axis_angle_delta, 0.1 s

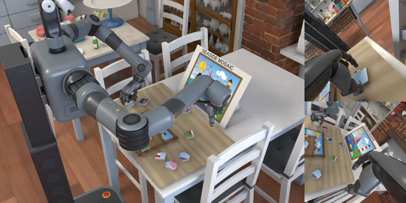R 522 -364 1016, 0 0 -100, 62 78 0, 27, tips 17 16 123, 26 76 125, 6 43 75, -13 40 67. L 404 233 773, -2 0 -100, 100 9 -2, 33, tips 17 -12 123, 27 -80 125, 6 -44 75, -13 -40 66. Base. Camera -150 -1223 1903, 35 73 -59, 88 -47 -6

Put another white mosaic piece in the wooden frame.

right position: 0.0 0.0 0.0; gripper: 2.7; thumb: 0.0 0.0 0.0; index: 0.0 0.0 0.0; middle: 0.0 0.0 -0.1; ring: 0.0 0.0 0.0
left position: 0.0 0.0 -1.1; rotation: -0.84 -0.53 0.12 0.1; gripper: 3.4; thumb: 0.0 0.1 0.0; index: 0.0 -0.1 0.0; middle: 0.0 0.0 0.0; ring: 0.0 0.0 0.0
base: 0.0 0.0 0.0
